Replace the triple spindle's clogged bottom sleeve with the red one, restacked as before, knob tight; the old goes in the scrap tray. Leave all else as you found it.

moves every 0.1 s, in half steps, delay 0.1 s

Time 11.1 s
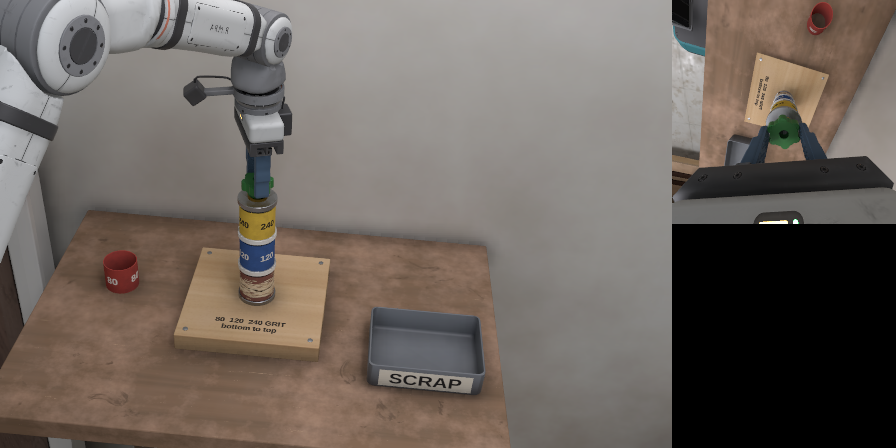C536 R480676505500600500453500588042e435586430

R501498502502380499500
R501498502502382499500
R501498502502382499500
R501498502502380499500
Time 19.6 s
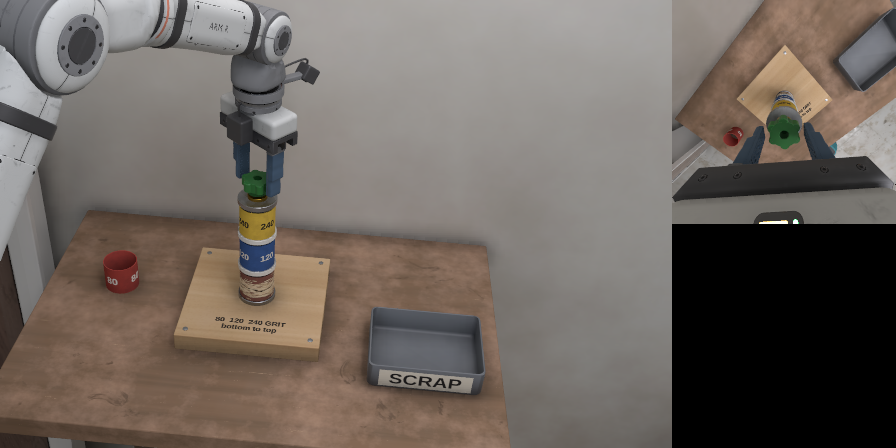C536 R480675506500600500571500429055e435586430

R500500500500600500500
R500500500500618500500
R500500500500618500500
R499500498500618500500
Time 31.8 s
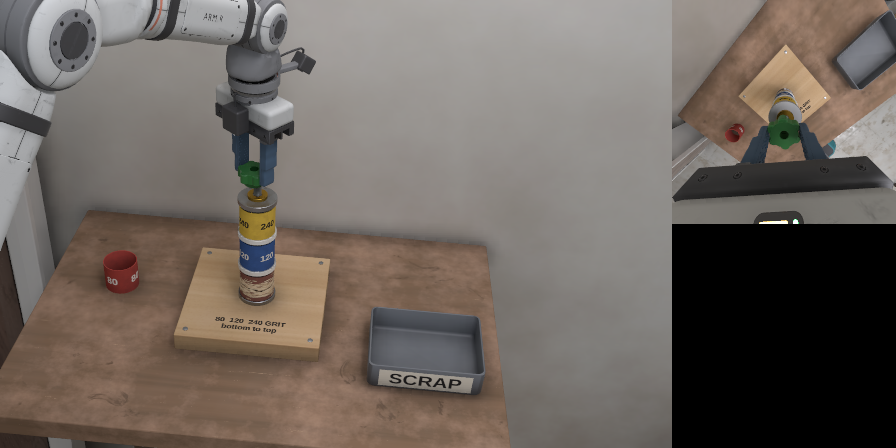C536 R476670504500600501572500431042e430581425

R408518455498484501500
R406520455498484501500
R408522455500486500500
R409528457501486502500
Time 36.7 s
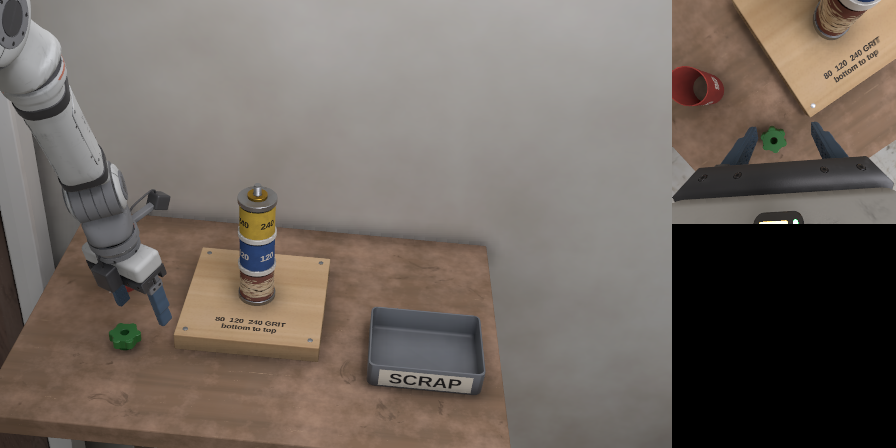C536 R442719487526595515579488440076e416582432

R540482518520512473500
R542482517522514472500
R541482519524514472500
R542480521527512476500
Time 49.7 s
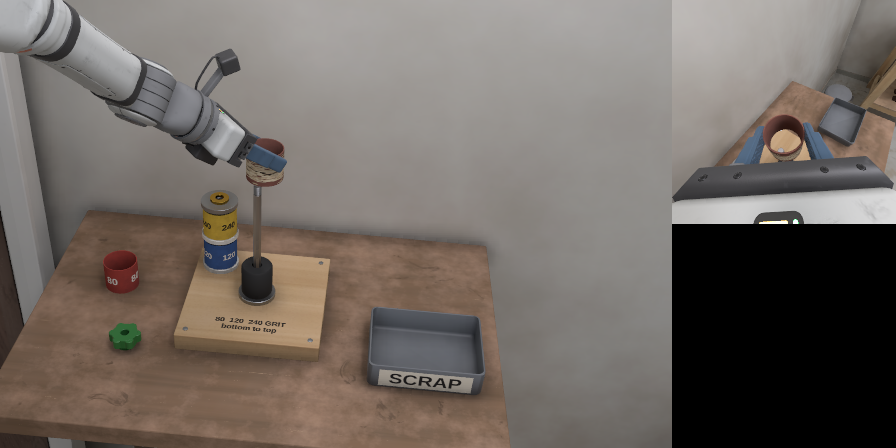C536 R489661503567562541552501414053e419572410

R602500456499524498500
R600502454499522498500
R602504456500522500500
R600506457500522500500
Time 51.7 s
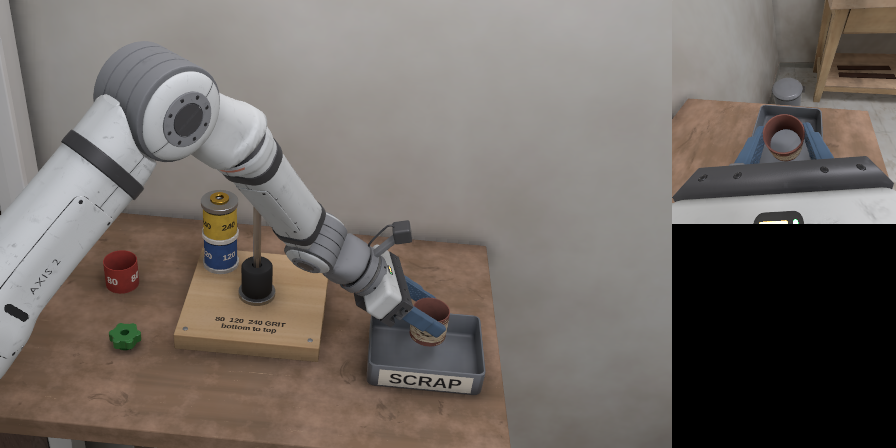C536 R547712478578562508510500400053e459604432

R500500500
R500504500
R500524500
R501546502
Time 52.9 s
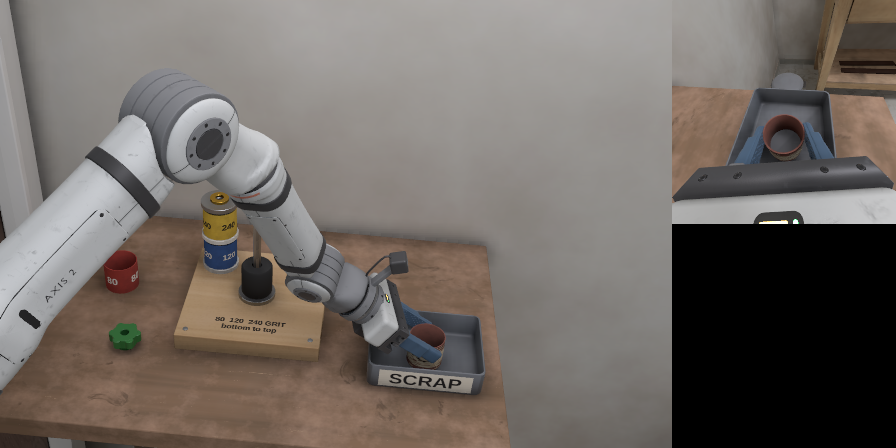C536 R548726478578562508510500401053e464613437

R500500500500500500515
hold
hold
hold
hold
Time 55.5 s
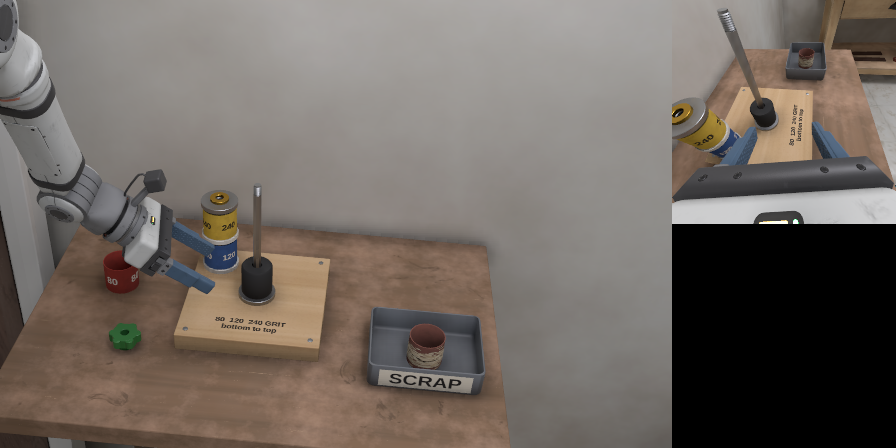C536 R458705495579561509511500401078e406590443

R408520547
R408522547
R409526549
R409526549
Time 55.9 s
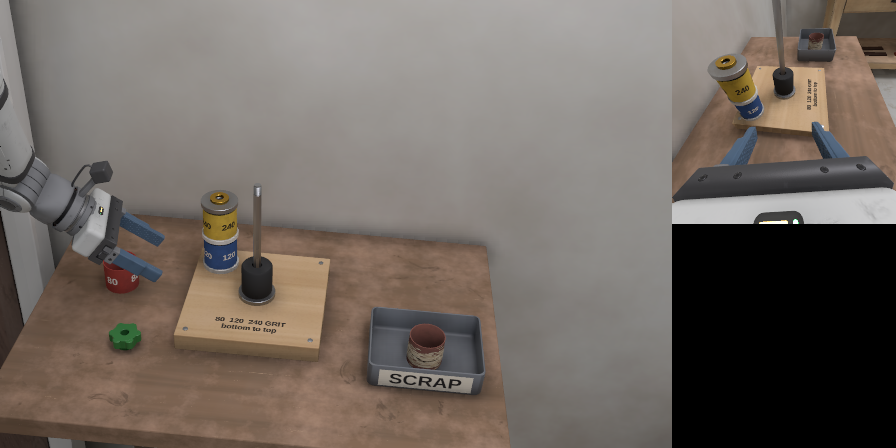C536 R438710505579561508511500401078e395597450

R411526547
R417524543
R436518534
R456512525
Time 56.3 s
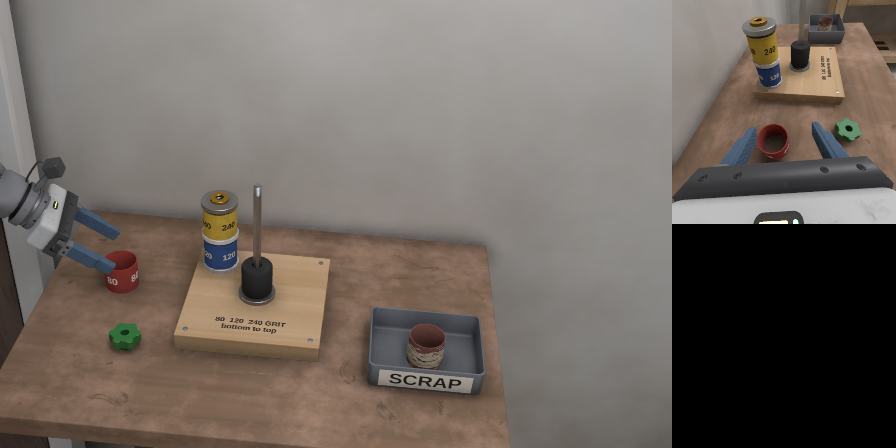C536 R420715515579561508511500401078e384606455

R477506512
hold
hold
hold
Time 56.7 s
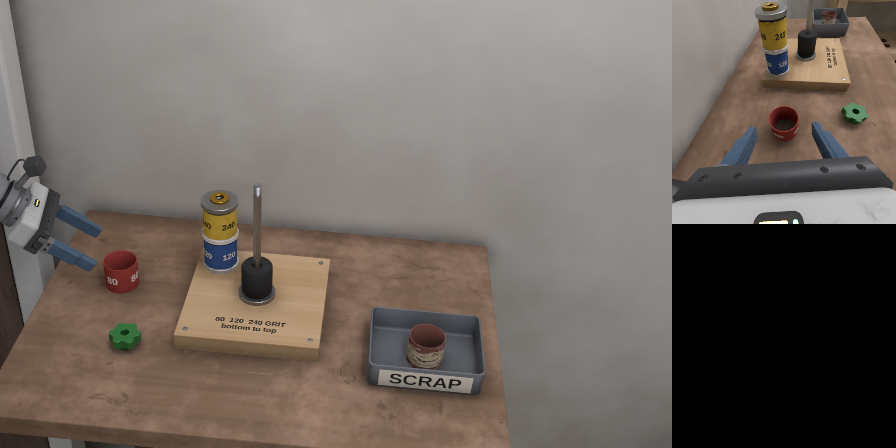C536 R415717517579561508511500401078e383607456

hold
R517516503500500500497
R535532504500500500497
R542538507
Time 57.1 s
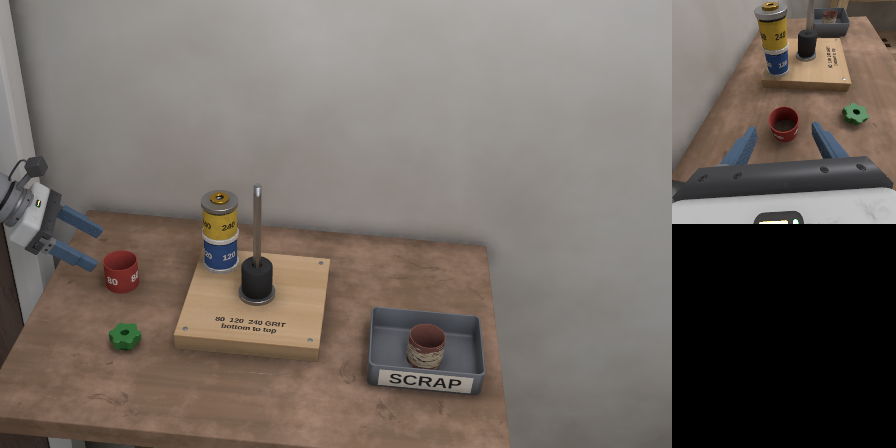C536 R418719517579561508511500401078e384609458

R536534506
R530528503
R524520502
R513510501
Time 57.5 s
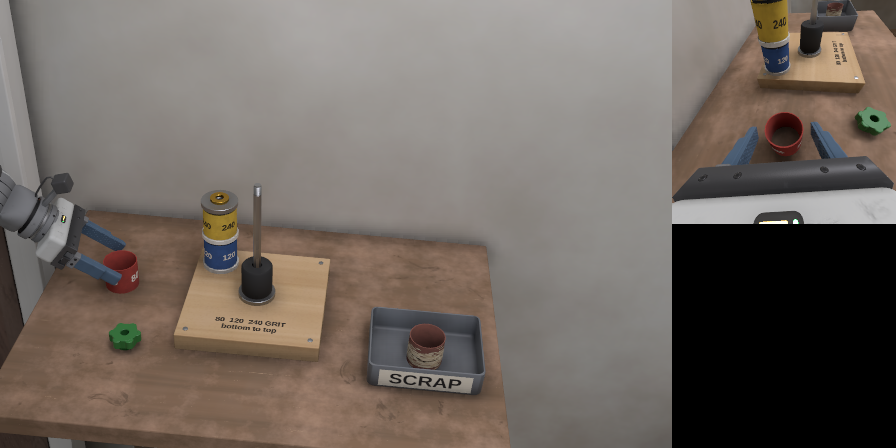C536 R425726519579561508511500401075e388613461

hold
R500500500
hold
R500500500500500500474
hold
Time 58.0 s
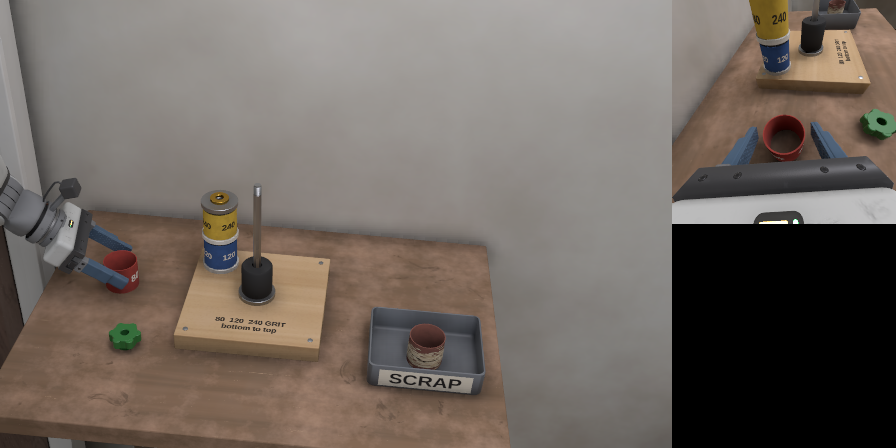C536 R426727519578561509511500401075e388614462

hold
hold
hold
hold
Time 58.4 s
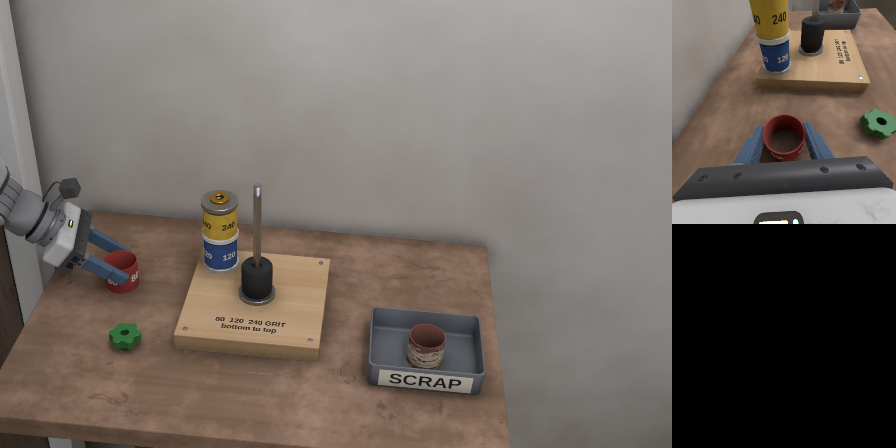C536 R426727519579561509511500401052e388614462

hold
hold
R500468500
R500436500
R500410497
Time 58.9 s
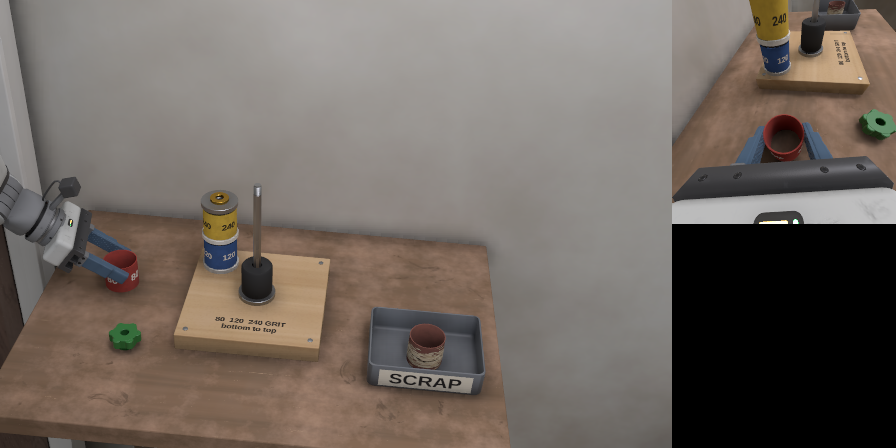C536 R426722519579561509511500401051e389609459

R500398497
R500390500
R503390498500500500500
R512392496500496500500
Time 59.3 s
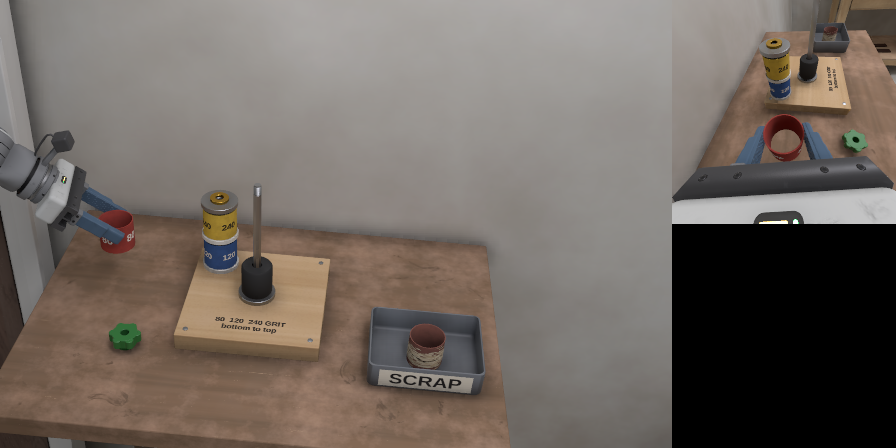C536 R426700519578562509511500401051e391595448

R524394495500494500500
R541402492500492500500
R558412488500486500500
R575428485500482500500
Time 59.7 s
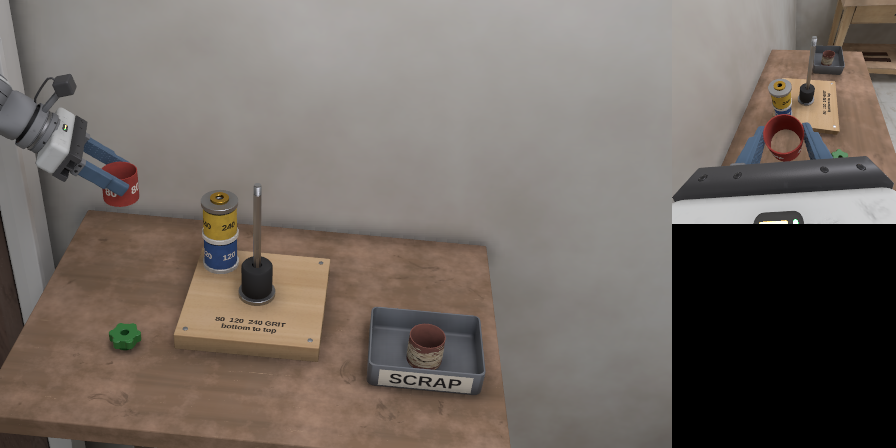C536 R433679517577562513517500401051e397583434

R588442481500480500500
R596460480499476498500
R601472479500474497500
R602478478502476499500
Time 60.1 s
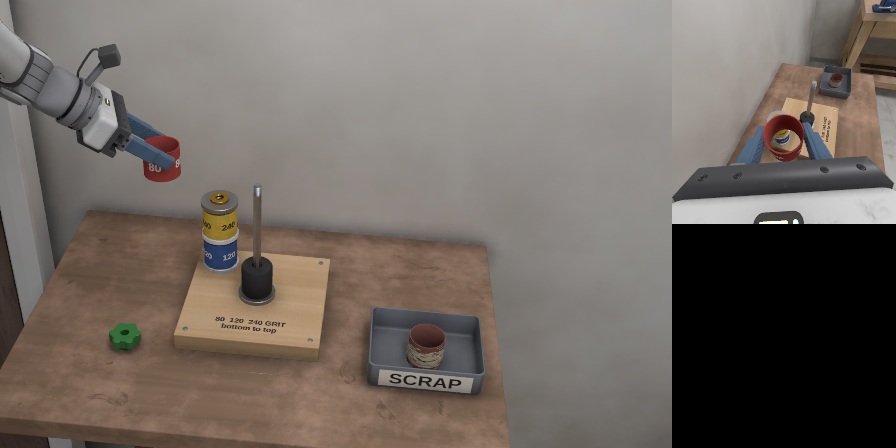C536 R452667513574562526533500406051e406575422

R602482478500476500500
R598484478500474500500
R591486479500476500500
R569496482500484500500
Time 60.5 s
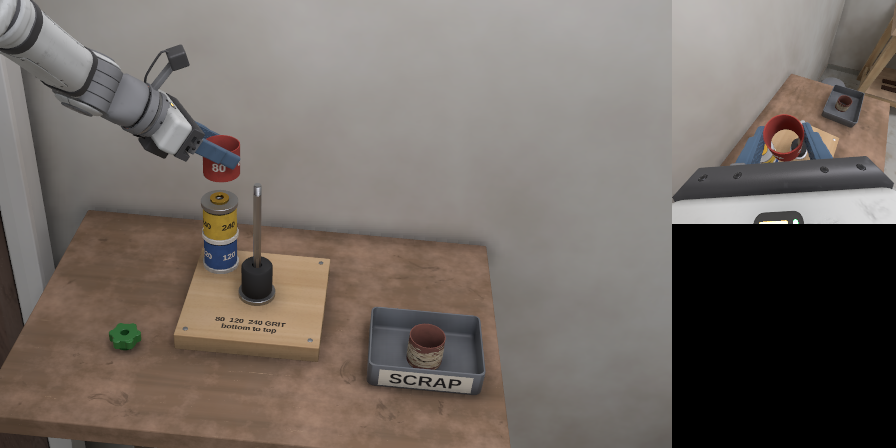C536 R474664508568562539550500413051e414572412

R545506490500490500500
R520508498
hold
hold
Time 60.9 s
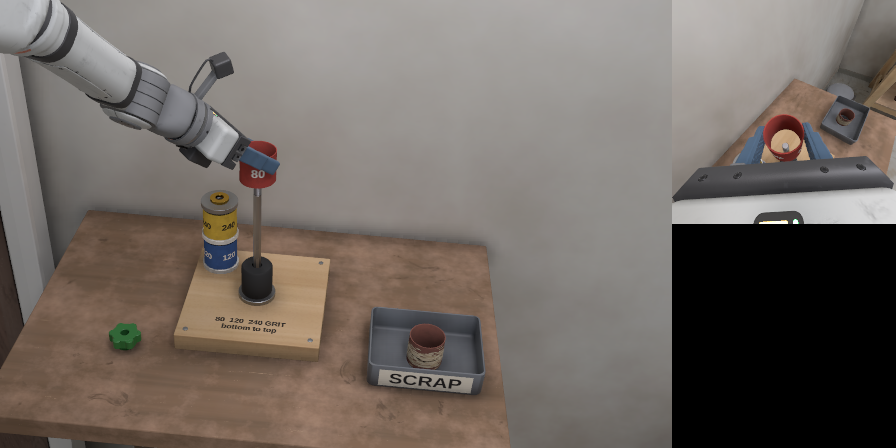C536 R483664506565562544556500417051e417572412

hold
R500526500
R498554501
R500580503
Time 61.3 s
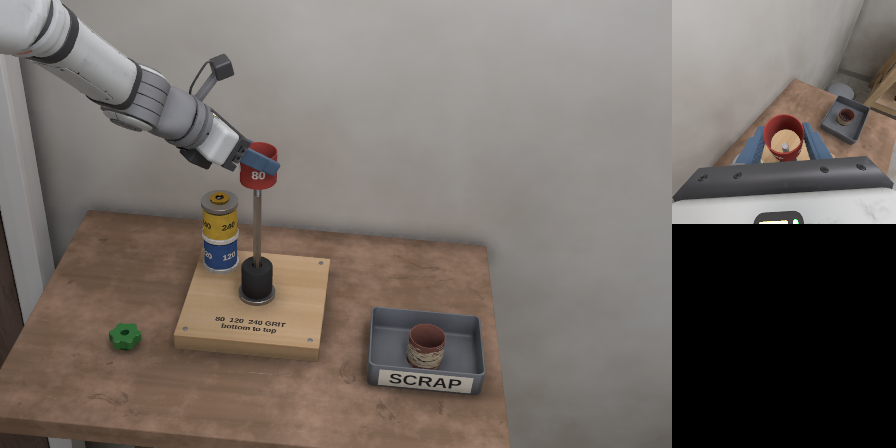C536 R482668506565562544556500417051e418573415

R498594501
R499600498
R498596501
R498584501
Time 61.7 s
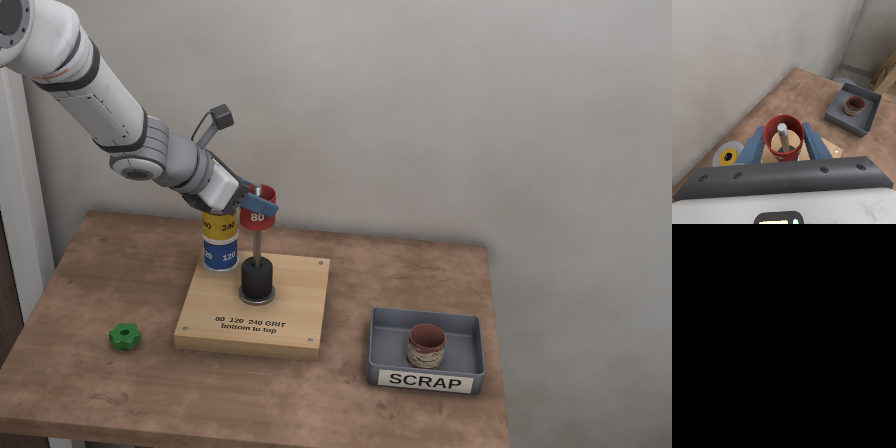C536 R482688507565562544556500417051e423581428

R498568501
R499548498
R499534498
R500528500
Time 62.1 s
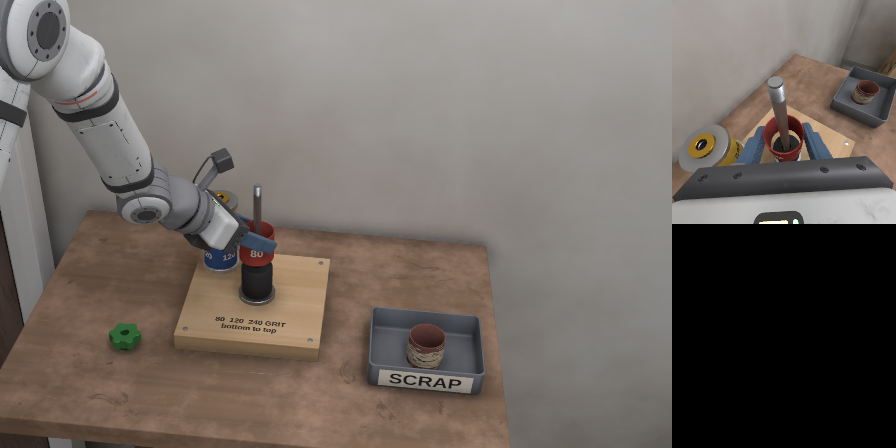C536 R482702507565562544555500417051e425587435

R500530500
R500534500
R499544498500498500500
R500552500
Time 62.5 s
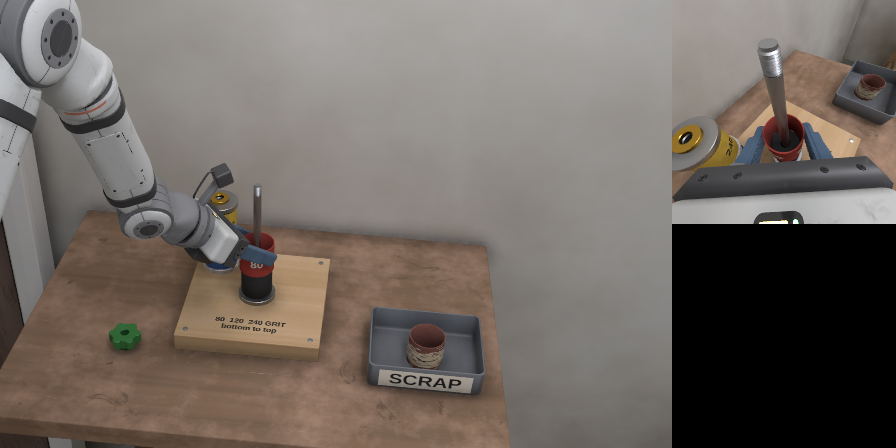C536 R482710507565561544556500417051e427591440

R502542499
R499532498
R500522500
R500512500
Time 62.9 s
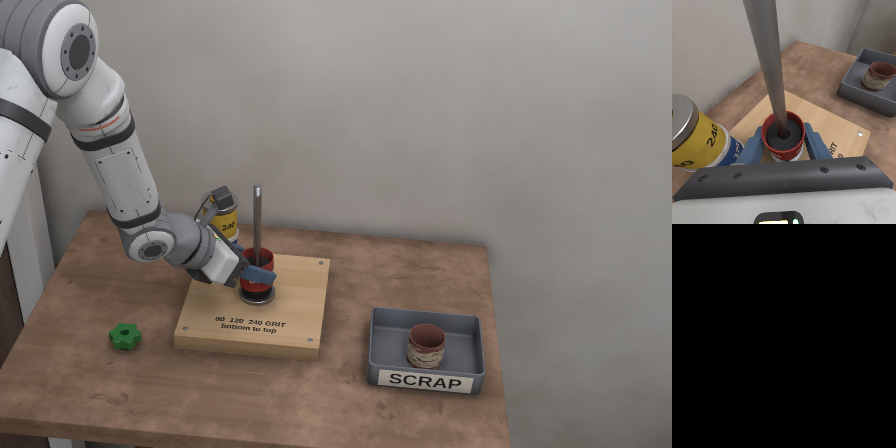C536 R482717507565562544556500417051e429596445

hold
hold
hold
R500500500500500500521
hold
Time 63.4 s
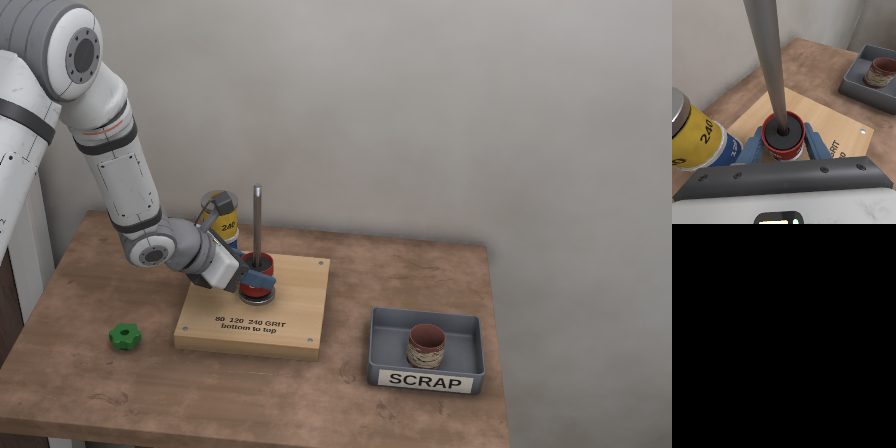C536 R482718507565562544556500417051e429596445

hold
hold
hold
hold
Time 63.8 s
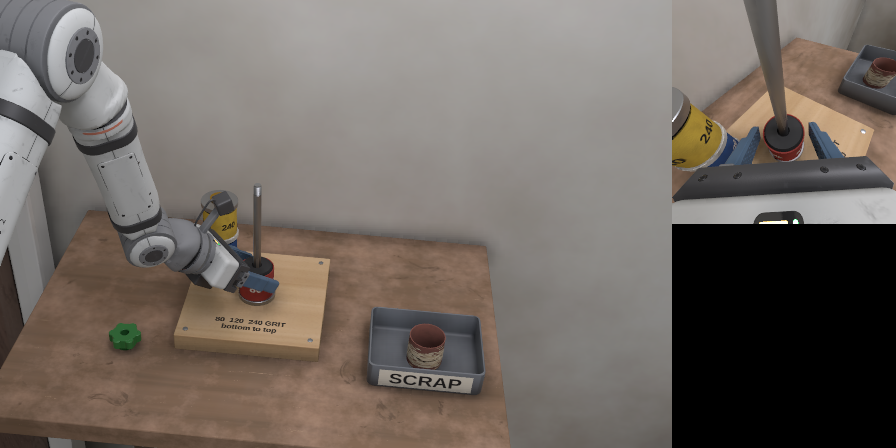C536 R482718507565562544556500417072e429596445

hold
hold
R481496487500500500508
R458492473
R436492473502502499500
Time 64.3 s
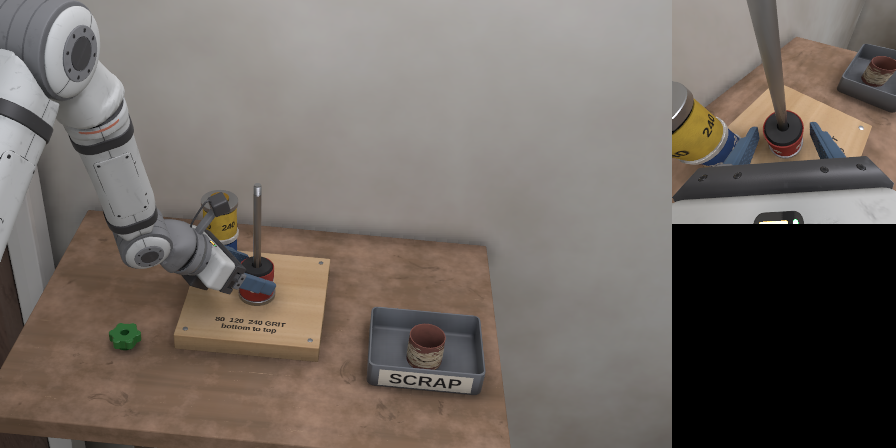C536 R478717504565562544556500417080e427595444

R424496484502502496500
R419504512504502492500
R423510536507502490500
R438514555507502490500
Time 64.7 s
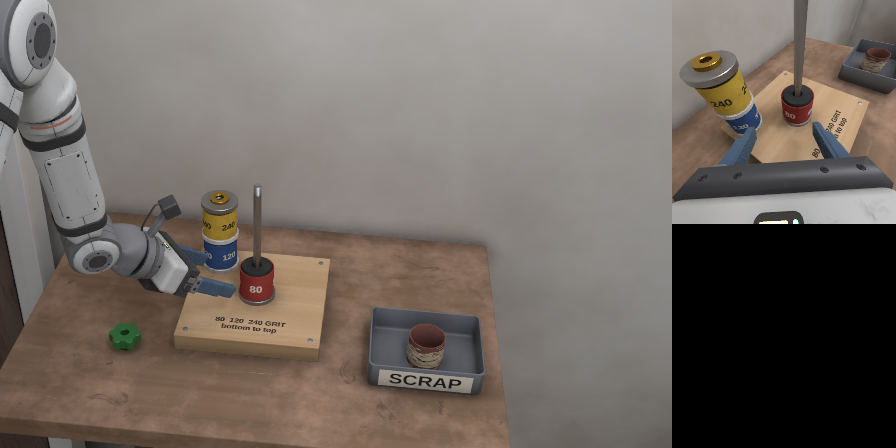C536 R461717505569557545555500416080e415596448

R456512562507502490500
R473510554504502492500
R484508539504502495500
R492504520
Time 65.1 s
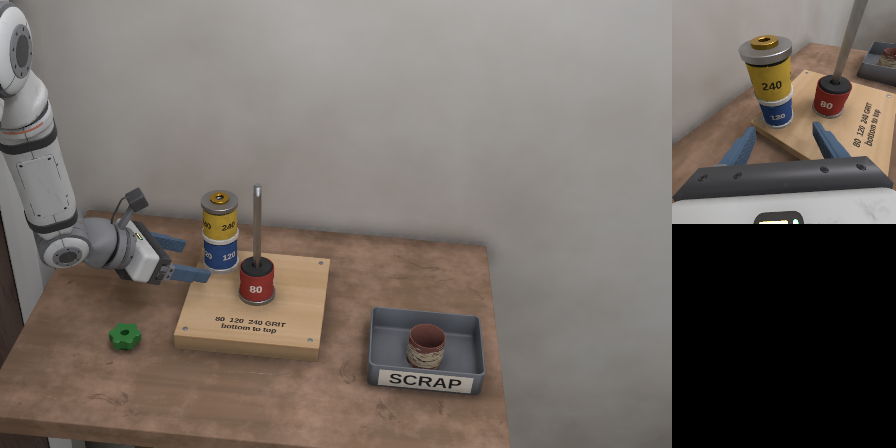C536 R454720517573551546553500415080e408603455

hold
R500498500
hold
R504500502500500500494
R521510512
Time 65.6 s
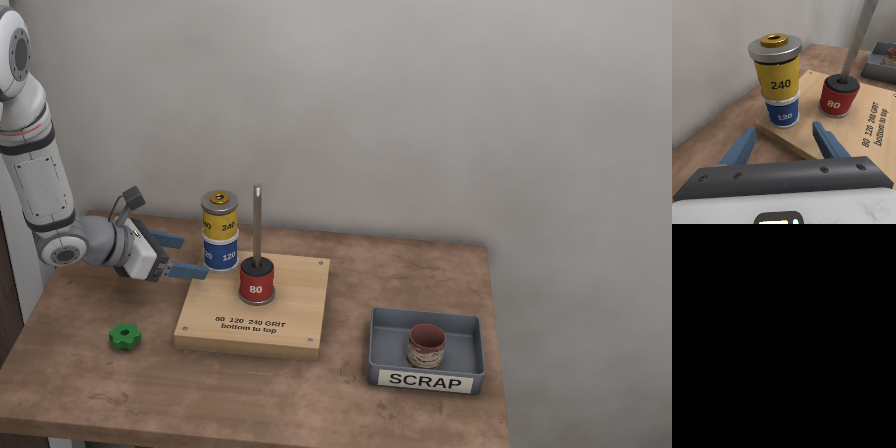C536 R454720518573550546553500415080e408604456

R538518522
R543522525
R538516525
R531510519
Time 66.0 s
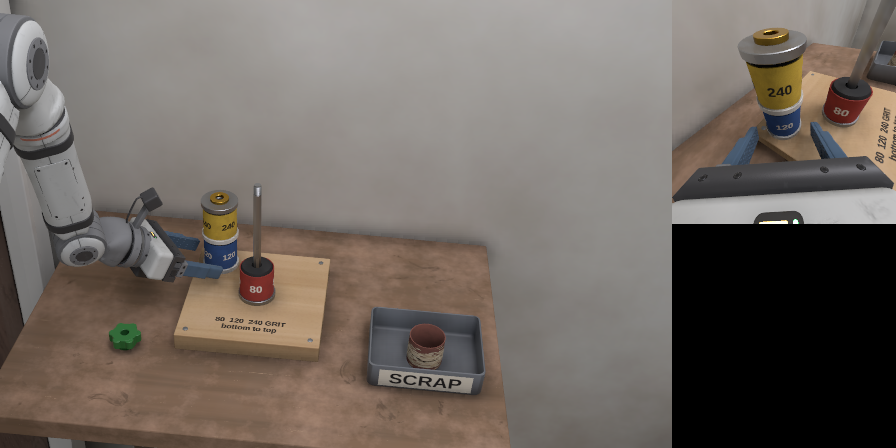C536 R461724522573550546553500415074e414609459

R526506516
R514504509
hold
hold
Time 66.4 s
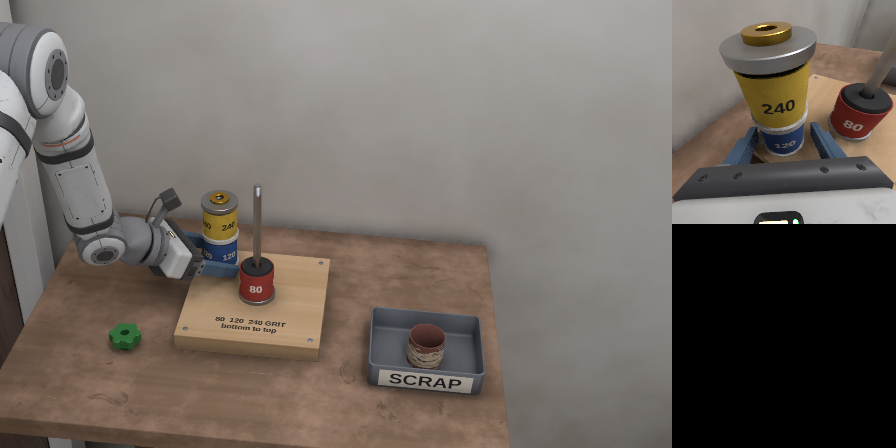C536 R466725525573550546553500415074e416611460

hold
R500498500500500500460
R500498500500500500460
R500500500500500500460
R500500500500500500465
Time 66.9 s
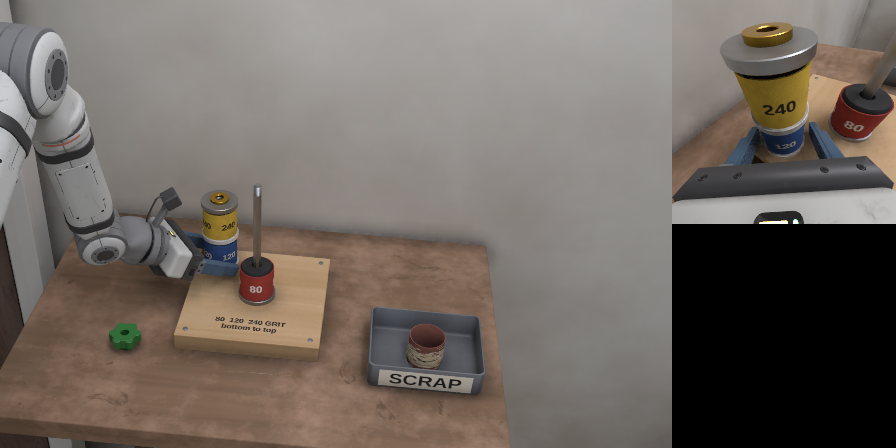C536 R466725525573550546553500415061e416610460

hold
hold
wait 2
R500474500
R499446498
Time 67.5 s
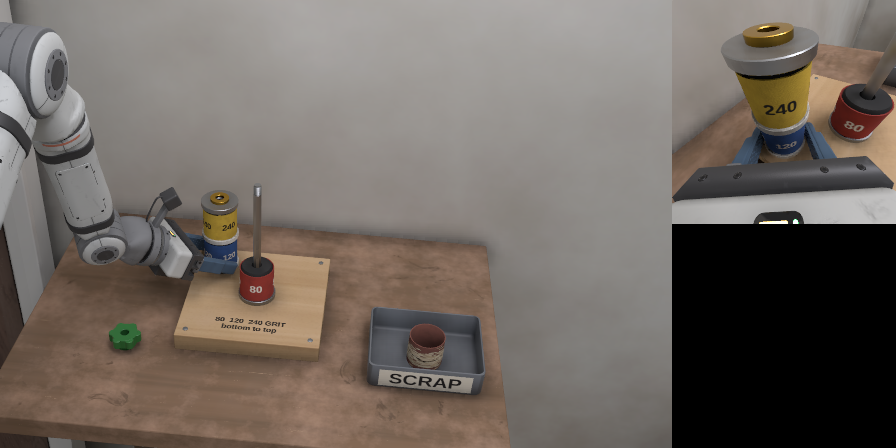C536 R466725525573551546553500415057e416609459

R499416498
R499404498
R500398500
R502396499
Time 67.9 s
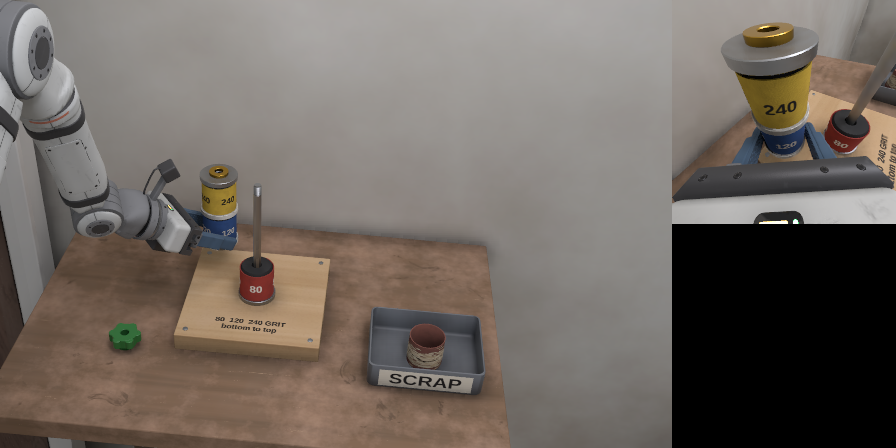C536 R465707525573551546554500416057e414596448

R500396497
R499396498
R502398496
R509400491
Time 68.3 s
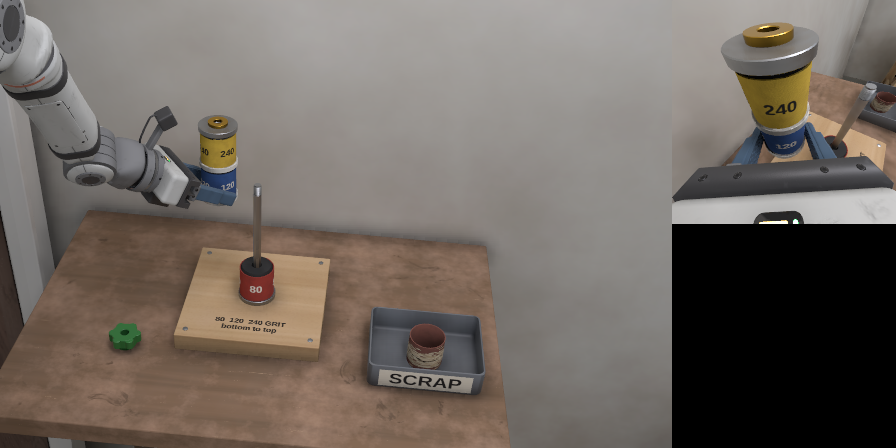C536 R465685525573551546554500416057e412584435

R520418476
R532438462500498497500
R542464452
R549482445500498500500
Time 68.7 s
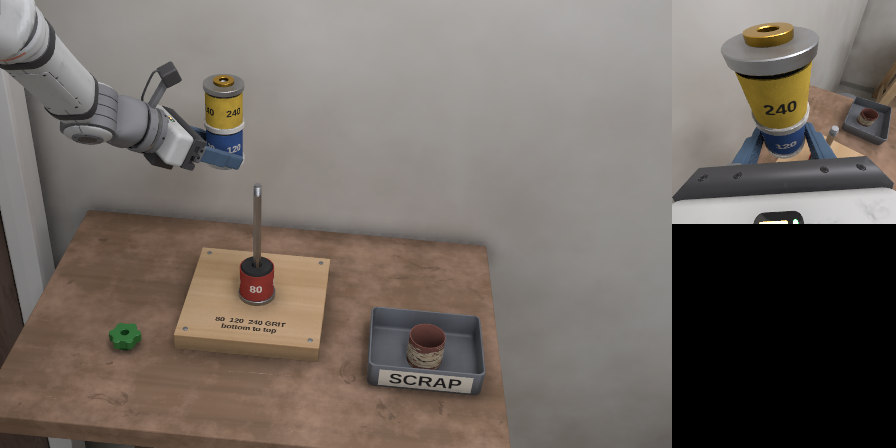C536 R471669519573550547554500416057e413576423

R546494444500498500500
R542500449
R530510466502498499500
R516518481
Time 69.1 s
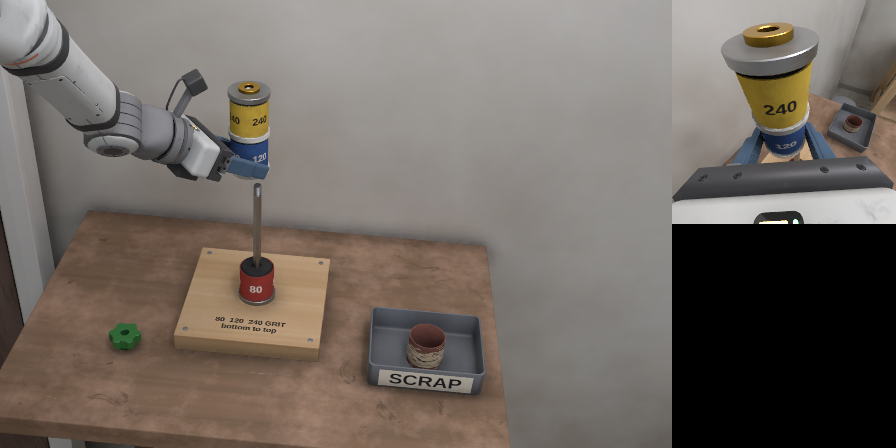C536 R480669508572550548555500417057e417574417

R504514492
R500504497
hold
hold
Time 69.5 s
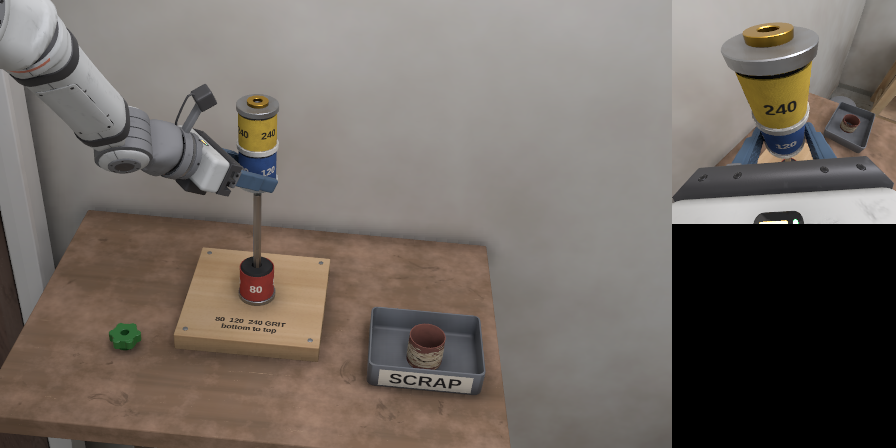C536 R482671506572550549556500417057e417574417

R500500500
R500504500
R499508498
R499508498
R499506498
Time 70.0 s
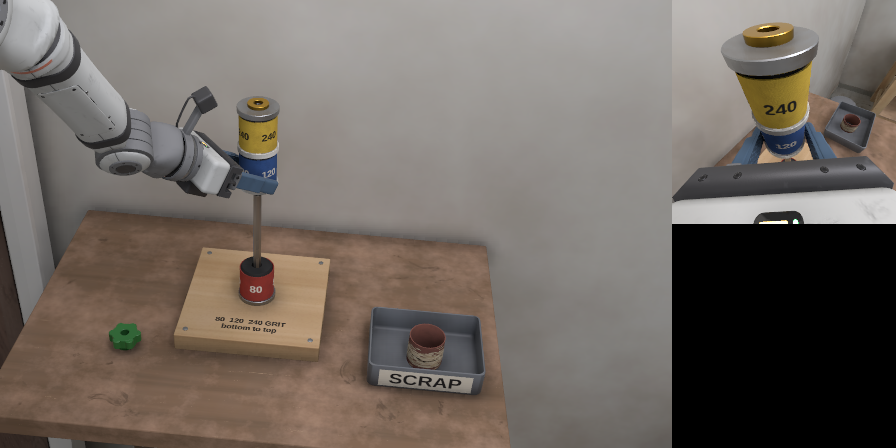C536 R482673506572550549556500417057e418575419

hold
hold
hold
hold
R500518500
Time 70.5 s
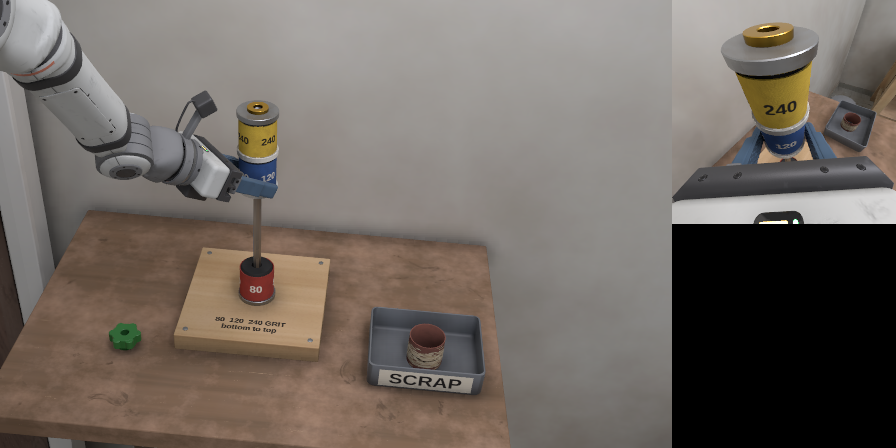C536 R482674506572550549556500417057e418575419

R500542500
R500560500
R499564498
R499566498
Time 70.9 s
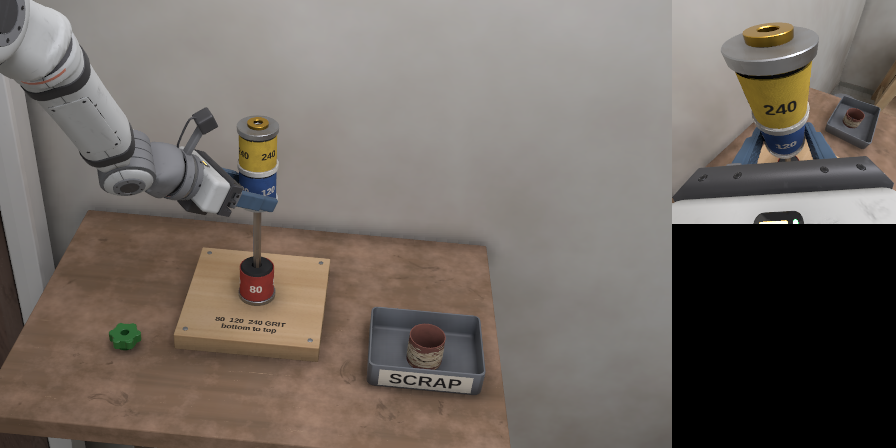C536 R482683506572550549556500417057e421580427

R499566498
R499564498
R499558498
R500546500
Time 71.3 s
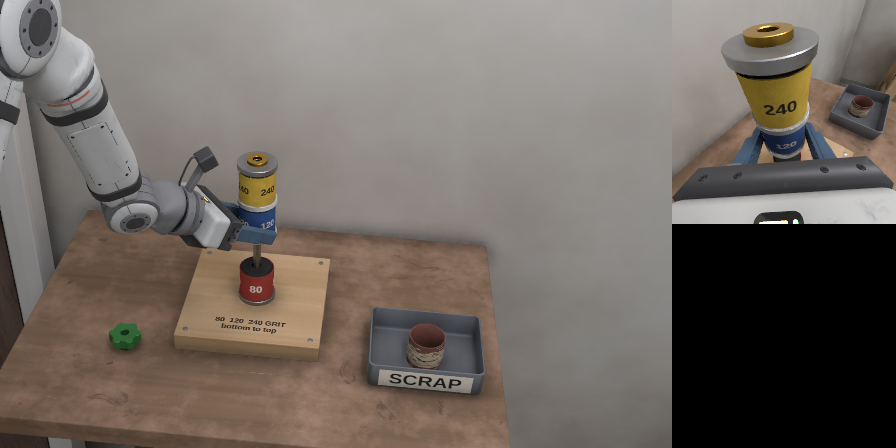C536 R481698506572550549556500417057e424588437

R500538500
R499532498
R499530498
R499522498
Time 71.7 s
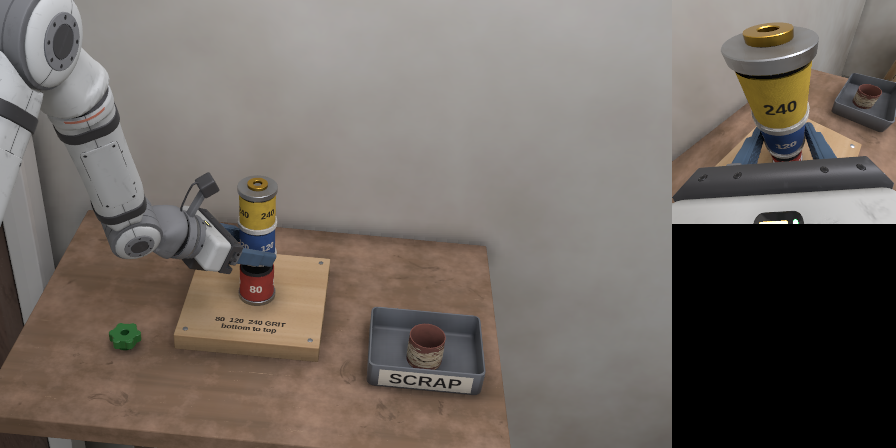C536 R482707506572550549556500417057e426593442

R499516498
R499508498
hold
hold
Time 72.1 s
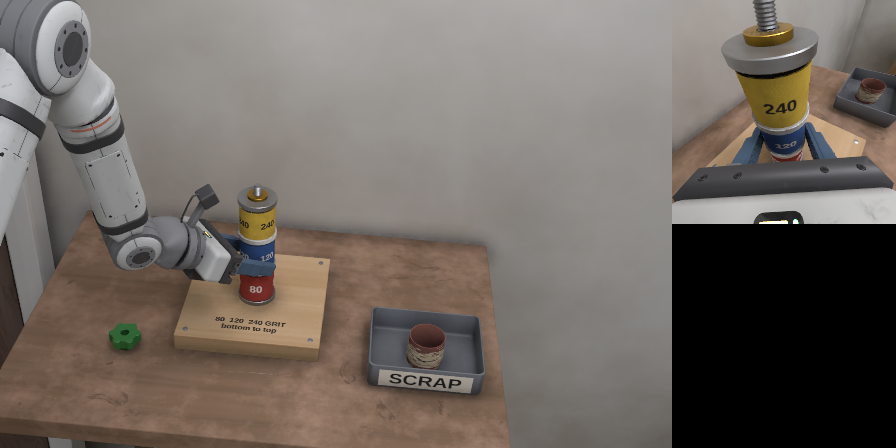C536 R481710506572550549556500417057e427594444

R500502500498500501516
hold
hold
hold
hold
